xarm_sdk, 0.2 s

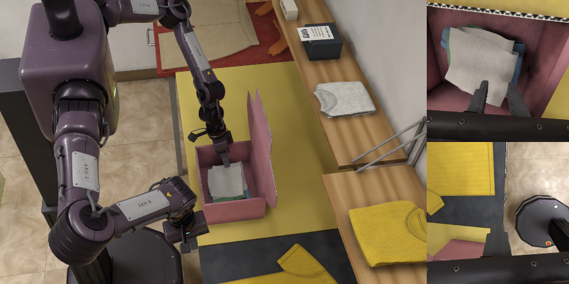R 301 -336 237, 17 0 -99, -98 -10 -17, 0. L 458 62 91, 21 -23 -95, 0 97 -24, 30. Base. Camera 272 -982 1397, 9 65 -75, 99 -14 -1
right.set_servo_cartesian([300.7, -336.1, 236.9, -170.3, -1.0, -84.4])
right.set_gripper_position(0)
left.set_servo_cartesian([458.2, 61.7, 90.8, -165.8, 11.7, -176.9])
left.set_gripper_position(235)
base.move(0.0, 0.0, 0.0)

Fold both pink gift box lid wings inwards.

right.set_servo_cartesian([300.6, -335.9, 237.0, -170.3, -1.1, -84.4])
left.set_servo_cartesian([458.2, 67.9, 97.1, -166.8, 11.9, -177.1])
base.move(0.0, -0.1, 0.0)
